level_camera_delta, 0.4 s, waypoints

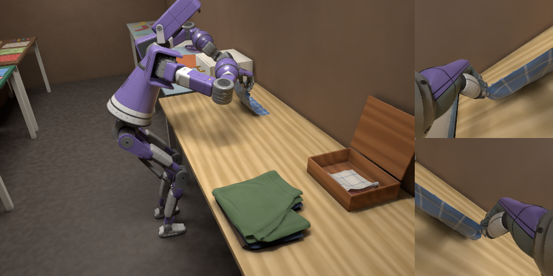R 182 646 1691, 12 99 4, 93 -13 34, 0, tips 14 43 123, 21 50 125, 5 48 126, -12 47 122. L 115 646 1903, 12 99 3, -95 12 -30, 0, tips 15 -41 125, 22 -51 126, 8 -49 126, -13 -47 122. Base. Camera 820, -3 49 87, 100 5 0

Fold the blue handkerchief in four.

R460529487498500506500t505529485i498480490m500489493r500500500 L461529487499500507500t504465482i497521490m497509495r500499500 B500500500
